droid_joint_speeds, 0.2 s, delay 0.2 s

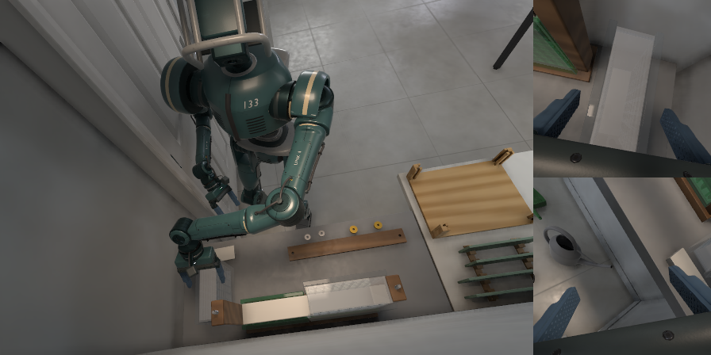R joints -27 18 -18 122 -145 51 -90, 292 -73 46, 42 60 -68, 83 5 56, 110. L joints 83 3 -99 71 -125 83 99, 581 6 203, 47 22 -85, 43 -90 0, 99. Torso joints 485. Base. Camera 587 364 1076, -41 -29 -87, -33 93 -16

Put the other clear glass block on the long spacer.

[0.00, 0.00, 0.00, 0.00, 0.00, 0.00, 0.00, 0.00, -0.13, -0.06, -0.05, -0.29, -0.06, -0.21, -0.11, 0.10, 0.000, 0.000, 0.000, 0.00]
